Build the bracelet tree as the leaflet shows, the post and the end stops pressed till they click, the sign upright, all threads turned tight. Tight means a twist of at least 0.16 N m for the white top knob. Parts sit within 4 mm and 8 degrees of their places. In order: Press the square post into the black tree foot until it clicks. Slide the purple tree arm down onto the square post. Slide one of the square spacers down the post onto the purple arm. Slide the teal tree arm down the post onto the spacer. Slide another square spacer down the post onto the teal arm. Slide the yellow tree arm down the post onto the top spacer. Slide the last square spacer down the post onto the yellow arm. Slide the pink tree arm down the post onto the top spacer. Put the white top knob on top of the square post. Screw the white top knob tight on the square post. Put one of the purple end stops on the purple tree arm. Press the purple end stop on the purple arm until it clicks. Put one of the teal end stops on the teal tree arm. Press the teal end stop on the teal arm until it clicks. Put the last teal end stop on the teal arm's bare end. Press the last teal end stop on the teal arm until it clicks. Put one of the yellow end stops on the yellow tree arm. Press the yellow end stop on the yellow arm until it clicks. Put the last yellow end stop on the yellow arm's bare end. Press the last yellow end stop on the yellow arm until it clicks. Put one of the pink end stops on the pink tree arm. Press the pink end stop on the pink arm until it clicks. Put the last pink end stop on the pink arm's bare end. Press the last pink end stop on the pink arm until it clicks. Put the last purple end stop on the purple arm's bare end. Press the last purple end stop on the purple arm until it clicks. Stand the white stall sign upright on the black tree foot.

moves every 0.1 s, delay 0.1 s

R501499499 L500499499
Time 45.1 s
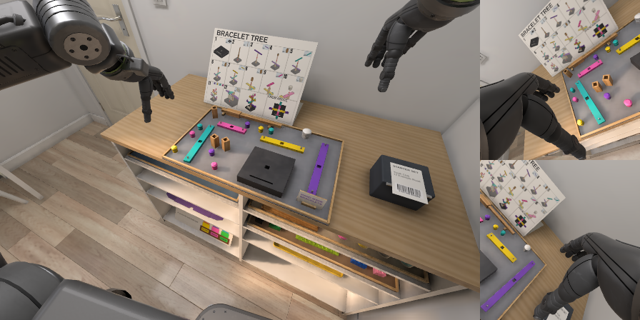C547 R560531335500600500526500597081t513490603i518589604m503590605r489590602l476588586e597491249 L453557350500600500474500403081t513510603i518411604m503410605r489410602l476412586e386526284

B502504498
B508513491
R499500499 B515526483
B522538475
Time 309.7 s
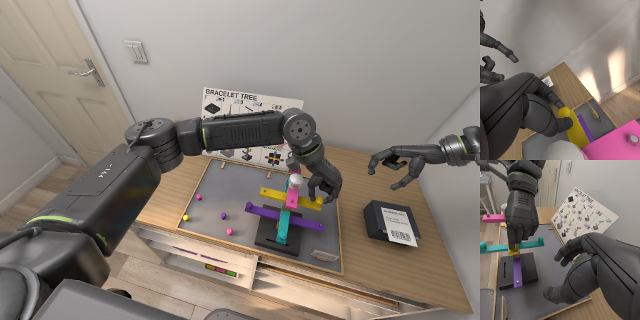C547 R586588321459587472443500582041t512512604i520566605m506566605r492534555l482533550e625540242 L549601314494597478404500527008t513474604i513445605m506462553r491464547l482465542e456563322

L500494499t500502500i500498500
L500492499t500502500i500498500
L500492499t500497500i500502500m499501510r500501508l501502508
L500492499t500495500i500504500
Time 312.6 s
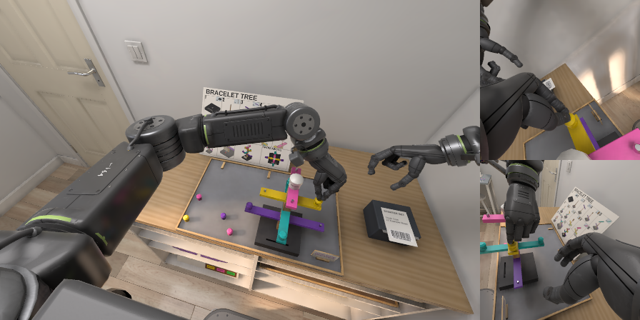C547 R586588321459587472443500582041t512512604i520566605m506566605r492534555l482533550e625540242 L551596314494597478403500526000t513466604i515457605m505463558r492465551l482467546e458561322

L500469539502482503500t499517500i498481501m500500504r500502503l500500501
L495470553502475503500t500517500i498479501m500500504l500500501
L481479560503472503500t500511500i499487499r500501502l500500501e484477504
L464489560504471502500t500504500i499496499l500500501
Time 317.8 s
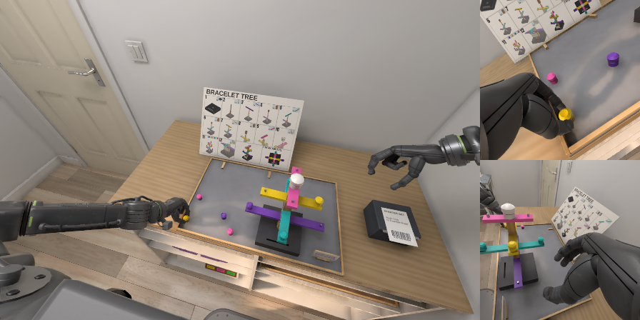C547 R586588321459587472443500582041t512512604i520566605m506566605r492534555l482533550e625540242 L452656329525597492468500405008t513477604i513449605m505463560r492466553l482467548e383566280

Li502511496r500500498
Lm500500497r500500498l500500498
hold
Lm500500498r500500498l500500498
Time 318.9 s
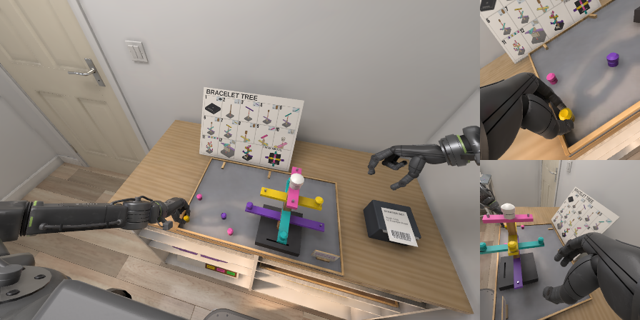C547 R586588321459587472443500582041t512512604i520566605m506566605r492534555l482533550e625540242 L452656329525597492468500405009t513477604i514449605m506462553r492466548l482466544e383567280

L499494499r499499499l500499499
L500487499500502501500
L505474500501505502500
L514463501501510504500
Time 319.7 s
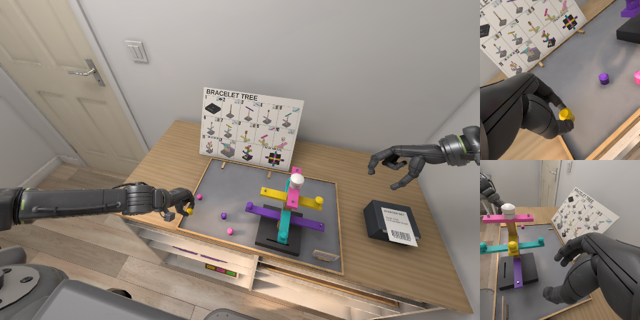C547 R586588321459587472443500582041t512512604i520566605m506566605r492534555l482533550e625540242 L459642330516598491453499412009t513477604i514449605m506462552r491465547l482465543e383562283

L550459499499536510500
L548457497497537508500t503488497i501510497r500499500
L547456494496538506500
L546455492494538504500
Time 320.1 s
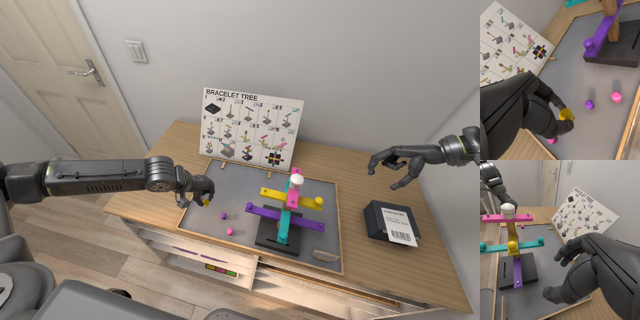C547 R586588321459587472443500582041t512512604i520566605m506566605r492534555l482533550e625540242 L475629330500599487424492436009t513477604i514449605m506462552r491464547l482465543e391560294

L546456491493537501500
L547457492492535499500
L548458492492533496500t500489497i502512496e543491534
L548459492492531494500
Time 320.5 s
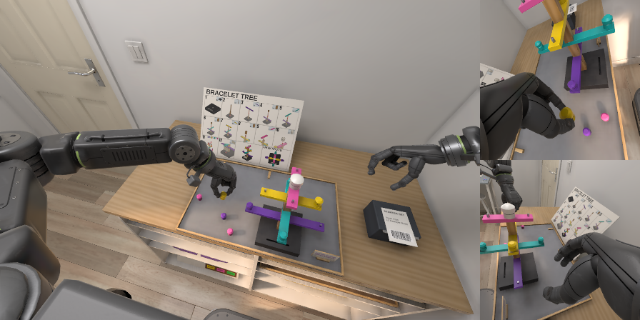C547 R586588321459587472443500582041t512512604i520566605m506566605r492534555l482533550e625540242 L490614328490598483405486474009t515476604i513449606m506462552r491464547l482465543e402557306

L548461493493529492500
L547464493493528491500
L543470494494524492500
L536478494495519493500
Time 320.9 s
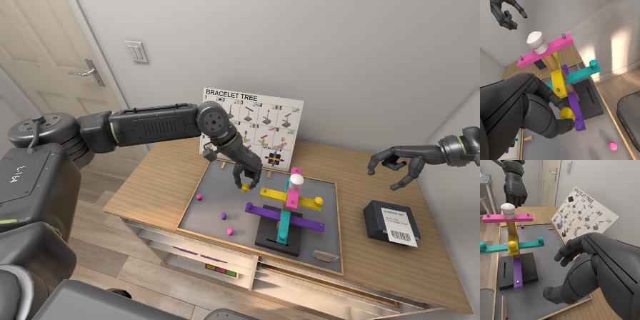C547 R586588321459587472443500582041t512512604i520566605m506566605r492534555l482533550e625540242 L506601326491597478401492509009t514476604i514449606m506462552r491464547l482465543e417556316

L526491495497512495500
L517502496499507497500
L508506497500503498500
hold
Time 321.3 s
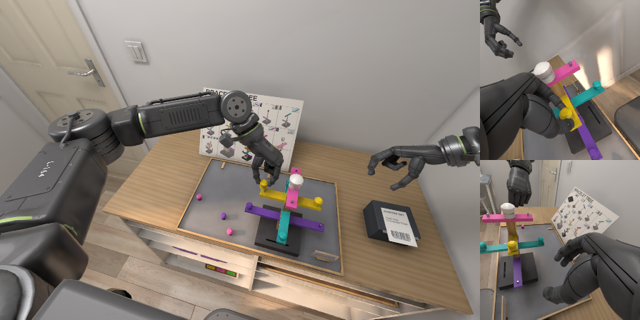C547 R586588320459587472443500582041t512512604i520566605m506566605r492534555l482533550e625540242 L517597324492596475404499527008t514476604i514449606m506462552r491464547l482465543e428558320

hold
hold
hold
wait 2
Lt499489497
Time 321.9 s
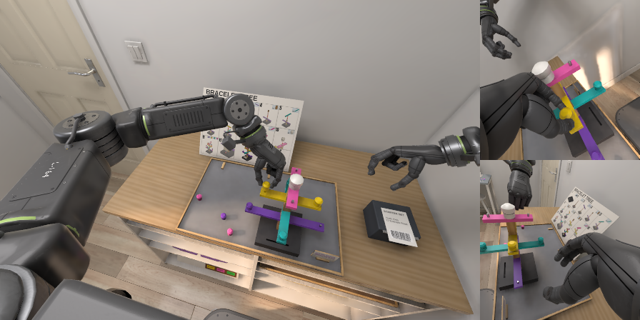C547 R586588321459587472443500582041t512512604i520566605m506566605r492534555l482533550e625540242 L517598324493597475404500528008t514476604i514449606m506462552r491464547l482465543e428558320

hold
hold
L498500500
L498501500501500499500
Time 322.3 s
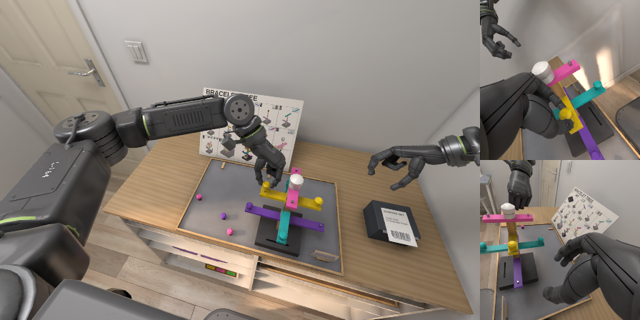C547 R586588321459587472443500582041t512512604i520566605m506566605r492534555l482533550e625540242 L517598324493597475404500528008t512476604i514449606m506462552r491464547l482465543e428558320

L498502499501500498500
L498504499
L498505499501500498500
L498506499
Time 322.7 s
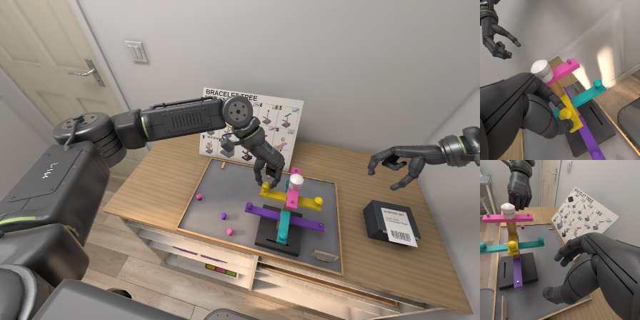C547 R586588321459587472443500582041t512512604i520566605m506566605r492534555l482533550e625540242 L517599324495597476404502528008t512476604i514449606m506462552r491464547l482465543e428559320

L499506499
L499505499
L499504499
Lt502489497
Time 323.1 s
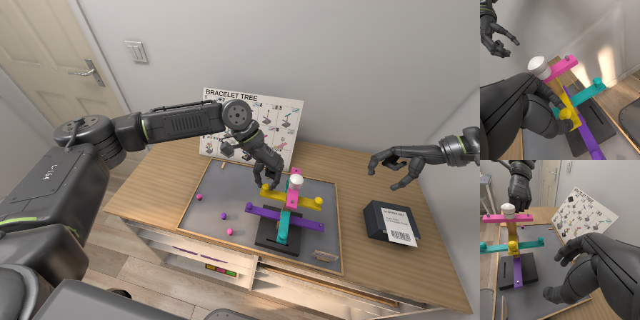C547 R586588321459587472443500582041t512512604i520566605m506566605r492534555l482533550e625540242 L517601324495597476404502528008t512476604i514449606m506462552r491464547l482465543e427560319

hold
hold
L499499499t501492498i501509497
Lt500497499i500503499
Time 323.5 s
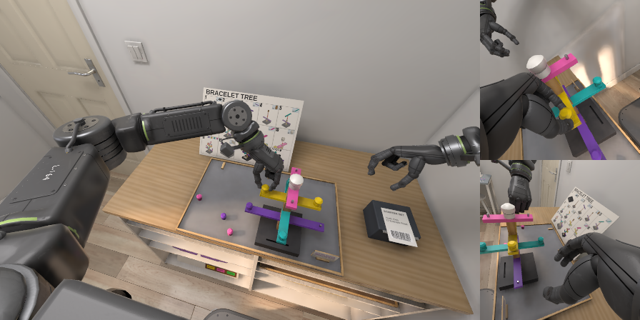C547 R586588321459587472443500582041t512512604i520566605m506566605r492534555l482533550e625540242 L517602324495597476404502528008t513476604i514449606m506462552r491464547l482465543e427560319

L499497499t500501500i500499500
L499495499t500501500i500499500e500495501
L498494499t500502500i500498500
L498493498t500502500i500498500
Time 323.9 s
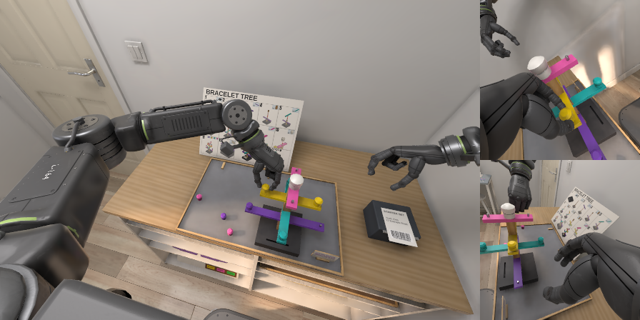C547 R586588321459587472443500582041t512512604i520566605m506566605r492534555l482533550e625540242 L517601324495597477404502528011t513478605i513447606m506462552r491464547l482465543e427560319

L498492498t500496500i500505500m500502510r500502508l501502507
L499492499t500494500i500507500
L499492499i500508499
L499494499t500495500i501508499
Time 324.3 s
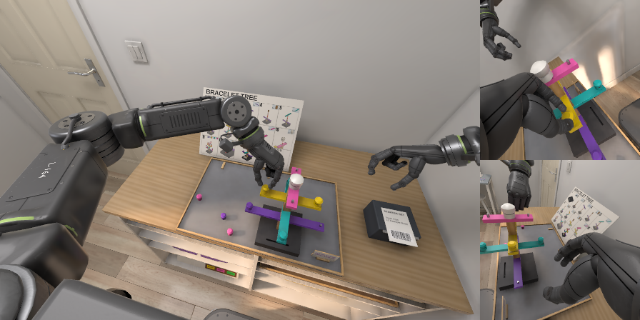C547 R586588321459587472443500582041t512512604i520566605m506566605r492534555l482533550e625540242 L517598324495597477404502528003t513474604i513452606m506464562r491466555l482467549e427558320

Lt500496500i501506499l500500501
Lt500496500
L499500499t500495500
L499502499t500495500
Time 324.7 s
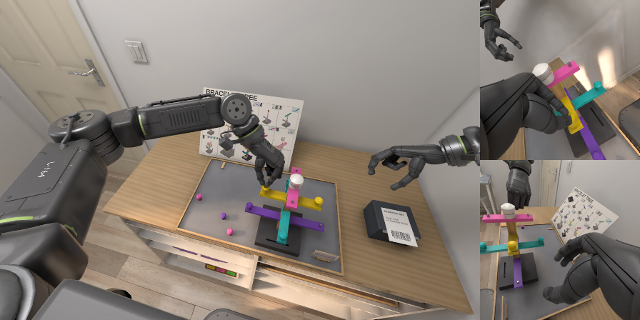C547 R586588321459587472443500582041t512512604i520566605m506566605r492534555l482533550e625540242 L517597324495597476404502528000t513469605i514458605m506464562r491466555l482467550e427557320

L499504499t500495500
L499505499t500498499
L499506499t500493497i501506498m500500499r500500499l500500499
L499506499t500495498i501505498m500500498r500500498l500500498
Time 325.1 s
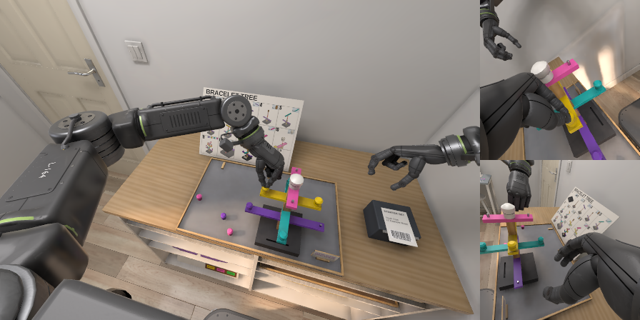C547 R586588321459587472443500582041t512512604i520566605m506566605r492534555l482533550e625540242 L517598324495597476404502528000t513467605i514457605m506464562r491466555l482467550e427558320

L499507499t500492497i501508497m500500497
L499508499m500500497r500500498l500500498
L499500500m500500497r500500498l500500498
Lr500500498
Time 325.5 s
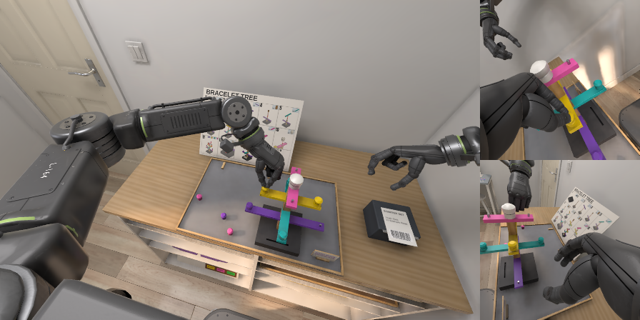C547 R586588321459587472443500582041t512512604i520566605m506566605r492534555l482533550e625540242 L517599324496597477404502528000t513467604i514457605m506464559r491466553l482467548e427558320

hold
Lm500499498r500499498l501499498
L498500499
hold
hold
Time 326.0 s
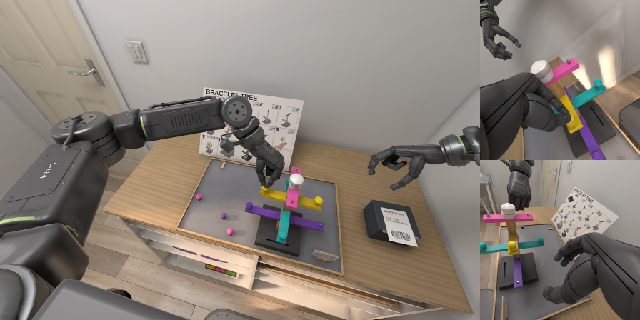C547 R586588321459587472443500582041t512512604i520566605m506566605r492534555l482533550e625540242 L517599324495597476404502528000t513467604i514457605m506463556r492465550l482466545e427558320

L499496499
L498491500500499500500
L489486509501494499500t501497499i501503499m500500501r500500501l500500501
L478485521502488498500t500506500i499492500m500501504r500500502l500501502
L464496533502480496500t500514501i498483501m500501506r500500503l501502503
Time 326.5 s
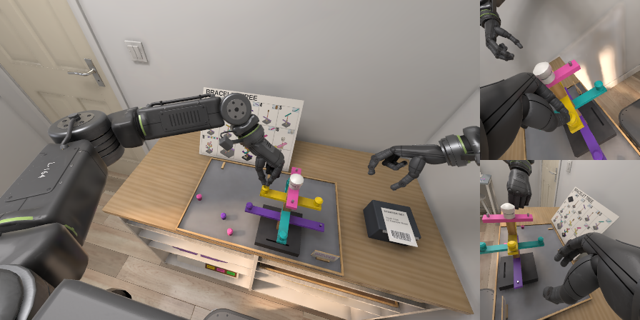C547 R586588321459587472443500582041t512512604i520566605m506566605r492534555l482533550e625540242 L516597325496597476403502526000t512466604i514458605m506463556r492465550l482466545e426557319

L453513539502474495500t500515500i498483500m500500505r500500503l501502503
L446534538502471495500t500511500m500500502l500501502e450510472
L445548533502471496500t500505500m500500501r500500502e453513469
L447558526501473497500e461515470
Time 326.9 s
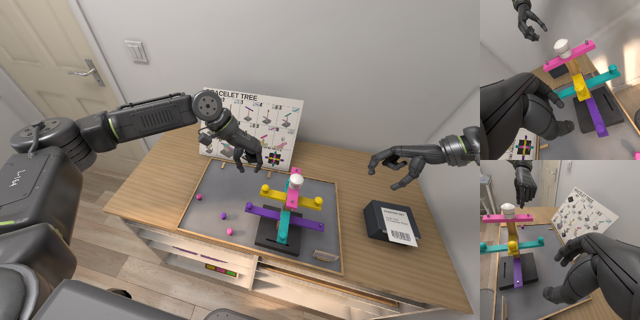C547 R586588321459587472443500582041t512512604i520566605m506566605r492534555l482533550e625540242 L504599337506598479400507500016t512480604i512441605m506463562r492465554l483468549e412558313

L449563520500477498500l500499501e470518473
L447563517498481500500r500501501e477516477
L444561517497484502500
L440553519496487504500
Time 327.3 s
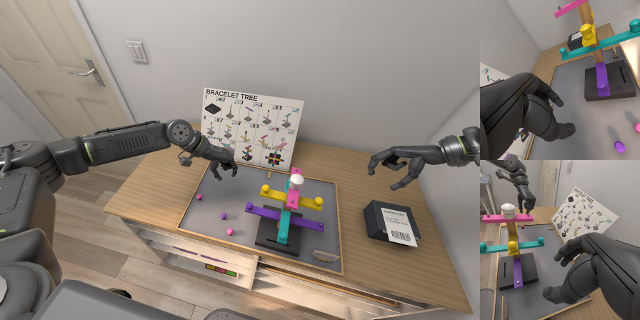C547 R586588321459587472443500582041t512512604i520566605m506566605r492534555l482533550e625540242 L487619345515597481404509473018t512482605i512439605m506464562r492466555l482467550e401564304

L437544521496489505500
L442535519496492505500
L450529516497494504500
L468525509498497503500
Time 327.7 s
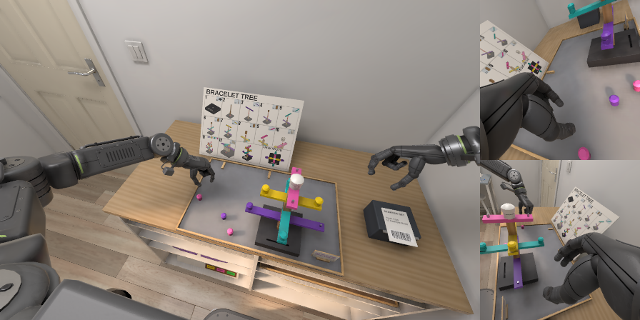C547 R586588321459587472443500582041t512512604i520566605m506566605r492534555l482533550e625540242 L465636352513597478409503459018t512482605i512439605m506464562r492466556l482467550e397568298

L485522502
L497515498
hold
hold
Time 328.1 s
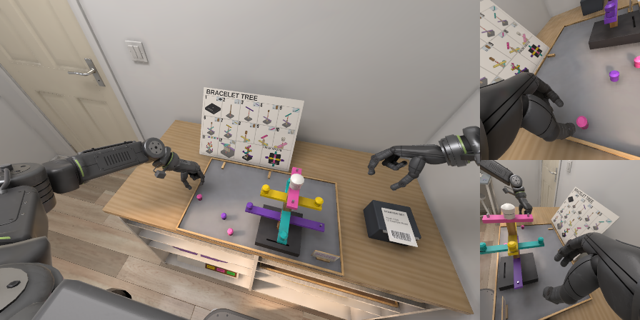C547 R586588321459587472443500582041t512512604i520566605m506566605r492534555l482533550e625540242 L459643354512596476410500457018t512482605i512439605m506464562r492466556l482467550e398571298

L500500498
hold
hold
hold
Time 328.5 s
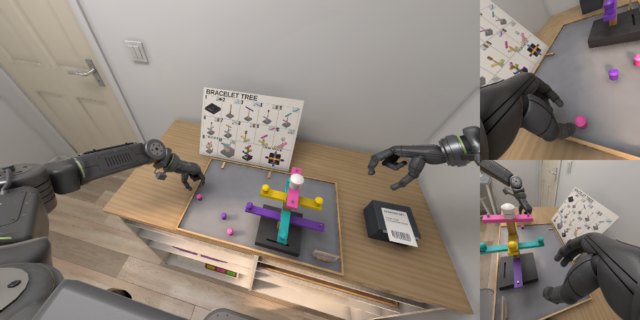C547 R586588321459587472443500582041t512512604i520566605m506566605r492534555l482533550e625540242 L459644354511597477410500457018t512482605i512439605m506464562r492466556l482467550e398571298

hold
L501499499
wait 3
L500503498500499500500
L501507497
L501516495
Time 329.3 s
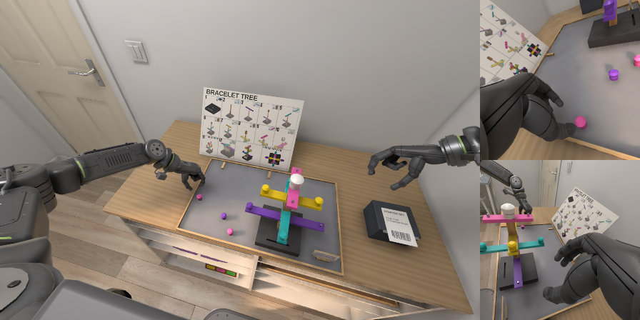C547 R586588321459587472443500582041t512512604i520566605m506566605r492534555l482533550e625540242 L460644353511597477410500457018t512482605i512439605m506464562r492466556l482467550e398571298

L502522493
L502525493500500501500e508509503
L503524493
L502518495
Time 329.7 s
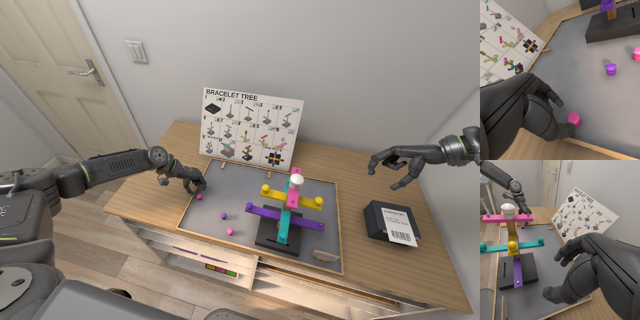C547 R586588321459587472443500582041t512512604i520566605m506566605r492534555l482533550e625540242 L460651352511597476410500456018t512482605i512439605m506464562r492466556l482467550e400574298

L501512496
hold
hold
hold
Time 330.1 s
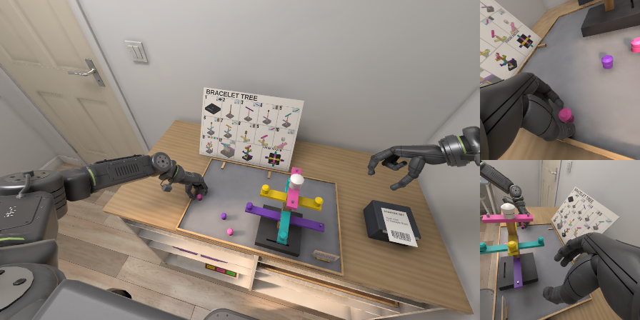C547 R586588321459587472443500582041t512512604i520566605m506566605r492534555l482533550e625540242 L461655351511597477410499456018t512482605i512439605m506464562r492466556l482467550e401576298

Lt500497500i500502500
Lt500495500i500505500
Lt500495500
Lt500495500i500505500
Lt500496500i500505500
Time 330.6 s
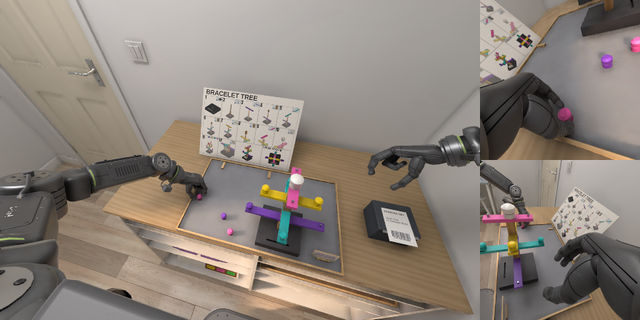C547 R586588321459587472443500582041t512512604i520566605m506566605r492534555l482533550e625540242 L461655351511597477410499456012t513478605i512443605m506464562r492466556l482467550e401576298

Lt500496500i501505500
Lt500499500i500501500
Lt501494498i501505498m500500499r500500499
Lt501490497i502510497m500500497r500500497l500500498
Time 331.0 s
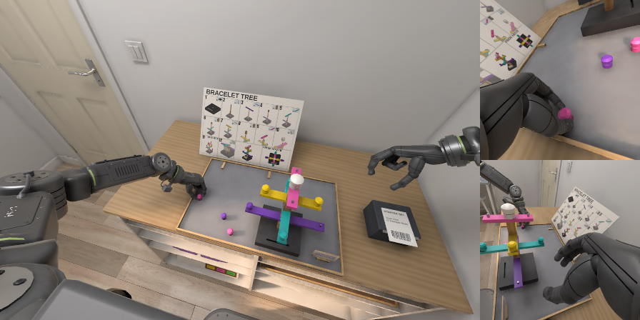C547 R586588321459587472443500582041t512512604i520566605m506566605r492534555l482533550e625540242 L461655351511597477410499456009t513476605i513446606m506464562r492466556l482467550e401576298

Lt501489497l501500498
Li501510497m500500497
Lm500500497r500500498l501500498
Lr500500498
